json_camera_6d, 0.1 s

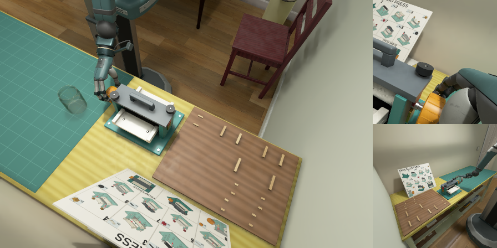R -290 -121 817, 17 76 63, -42 63 -65, 56, tips 15 12 124, 21 83 125, 5 83 125. Base. Camera 790, 9 -45 -89
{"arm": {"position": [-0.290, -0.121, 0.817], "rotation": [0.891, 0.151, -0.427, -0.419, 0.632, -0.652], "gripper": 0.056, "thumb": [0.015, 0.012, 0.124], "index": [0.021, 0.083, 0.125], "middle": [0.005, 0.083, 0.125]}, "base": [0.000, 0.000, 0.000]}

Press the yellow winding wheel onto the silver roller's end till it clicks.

{"arm": {"position": [-0.284, -0.119, 0.815], "rotation": [0.884, 0.158, -0.440, -0.427, 0.654, -0.624], "gripper": 0.041, "thumb": [0.018, 0.052, 0.113], "index": [0.020, 0.056, 0.120], "middle": [0.005, 0.069, 0.122]}, "base": [0.000, 0.000, 0.000]}
